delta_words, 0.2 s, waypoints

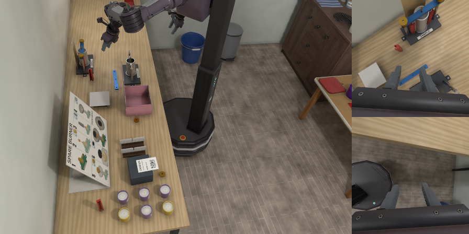R 69 1175 1797, -36 93 10, -36 -24 90, 50. L -328 1065 1392, -37 93 4, 43 13 89, 40. Base. Camera 2105, 7 77 64, 100 -9 0

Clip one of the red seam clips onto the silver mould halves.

R right 0 L left 34 down 2 near 14 tipaway 8 ccw 21 tipleft 1 B500500500
